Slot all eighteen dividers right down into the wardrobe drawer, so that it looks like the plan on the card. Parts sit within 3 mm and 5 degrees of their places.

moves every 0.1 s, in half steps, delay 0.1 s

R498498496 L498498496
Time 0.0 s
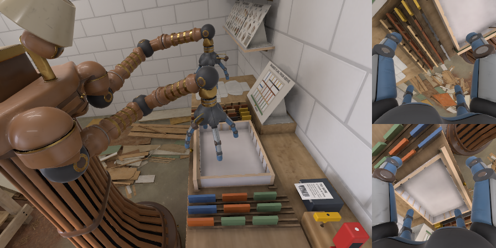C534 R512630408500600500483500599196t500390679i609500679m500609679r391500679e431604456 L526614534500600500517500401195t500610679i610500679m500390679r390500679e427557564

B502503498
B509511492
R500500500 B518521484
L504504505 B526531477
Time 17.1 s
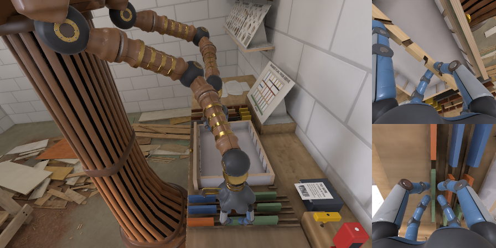C534 R524675348500600500573500568034t500473679i527500679m500527678r473500679e496566441 L523659456500600500400500491005t500512678i637500665m500487678r355500657e516551553

L488528458498514499500e506518455
L494524482497506501500
L498510496r509500507
hold
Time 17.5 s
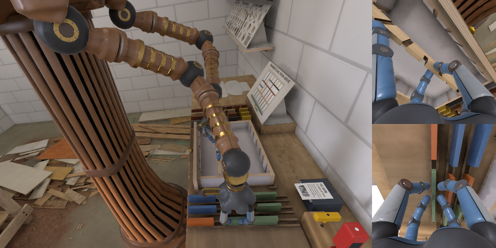C534 R524675347500600500573500568034t500473679i527500679m500527678r473500679e496566441 L520663445500600500400500504005t500512678i637500665m500487678r355500657e519554542

hold
L497498501501500498500
hold
hold
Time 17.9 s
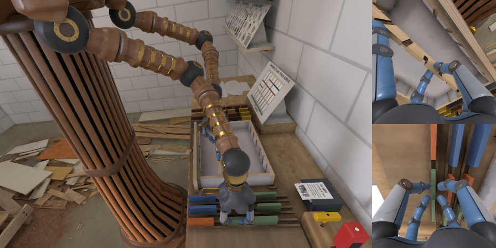C534 R524675348500600500573500568034t500473679i527500679m500527678r473500679e496566441 L520664445500600500400500504005t500512678i637500665m500487678r355500657e519554542

hold
hold
R497498501 L497500501
hold
hold
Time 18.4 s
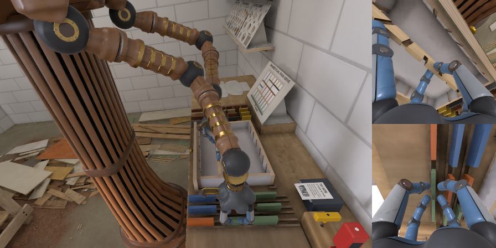C534 R524675348500600500573500568034t500473679i527500679m500527678r473500679e496566441 L520664446500600500400500504005t500512678i637500665m500487678r355500657e519554542

L497498501
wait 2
L496494500497500501500
L493492500496500500500
hold
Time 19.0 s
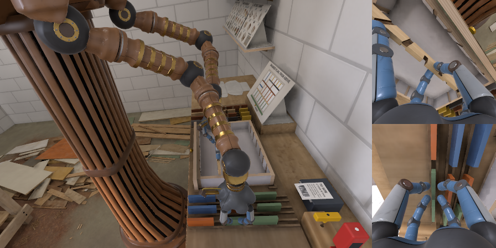C534 R524675348500600500573500568034t500473679i527500679m500527678r473500679e496566441 L520663446500600499400500504005t500512678i637500665m500487678r355500657e519554543

L496496500
hold
hold
hold
L499500502498500499500
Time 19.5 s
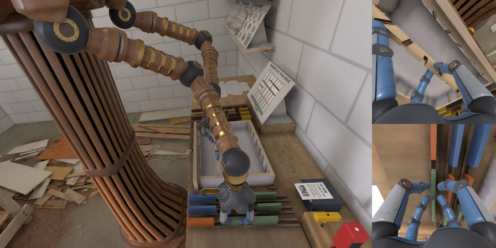C534 R524675348500600500573500568034t500473679i527500679m500527678r473500679e496566441 L520663446500600498400500504005t500512678i637500665m500487678r355500657e518554544

L497504501
L497506501
L498506499
L498508499
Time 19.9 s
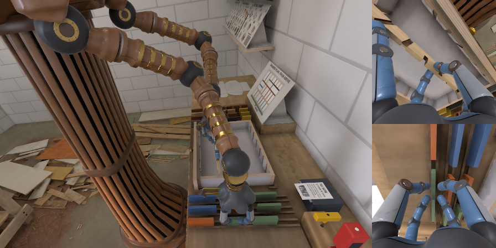C534 R524675348500600500573500568034t500473679i527500679m500527678r473500679e496566441 L520664446500600497400501504005t500512678i637500665m500487678r355500657e518555544

L497508498
L498508499
L497506501
L497504501
